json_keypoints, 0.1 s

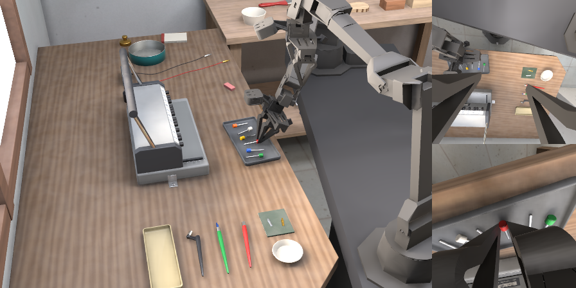R 337 -34 822, 45 9 -89, -19 98 0, 10. L 267 119 1121, 2 3 -100, 0 100 3, 66. Camera 500 1235 1753, -2 -80 -60, -100 4 -2
{"right": {"points": [282.6, -44.9, 928.7, 339.7, -48.9, 822.1, 333.9, -19.1, 822.2]}, "left": {"points": [265.0, 115.3, 1240.8, 267.5, 162.4, 1122.4, 267.5, 76.4, 1119.4]}}

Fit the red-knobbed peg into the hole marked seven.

{"right": {"points": [289.2, -47.3, 940.4, 345.5, -43.8, 834.0, 341.6, -23.9, 834.5]}, "left": {"points": [264.9, 115.4, 1241.0, 267.3, 162.6, 1122.6, 267.4, 76.7, 1119.6]}}
